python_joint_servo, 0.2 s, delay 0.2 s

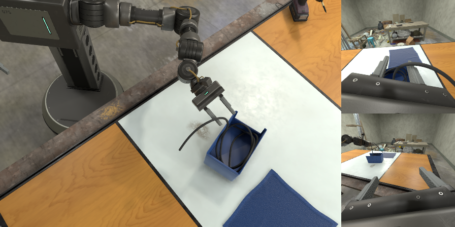R joints 83 37 -53 143 -51 -29 -71, 442 -12 364, 46 87 -17, 88 -42 21, 110. L joints 122 100 -101 102 -43 -49 -94, 465 810 331, 64 72 -25, 65 -69 -32, 50. Torso joints 654. Camera 954 631 1312, -44 -1 -90, -11 99 4
right.servo_j([1.442, 0.654, -0.930, 2.496, -0.882, -0.505, -1.238])
right.gripper.move(0.110)
left.servo_j([2.137, 1.747, -1.756, 1.772, -0.748, -0.851, -1.638])
left.gripper.move(0.050)
torso.move(0.654)

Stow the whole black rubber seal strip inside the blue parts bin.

right.servo_j([1.438, 0.655, -0.929, 2.497, -0.881, -0.506, -1.242])
left.servo_j([2.051, 1.808, -1.903, 1.802, -0.135, -0.847, -2.122])
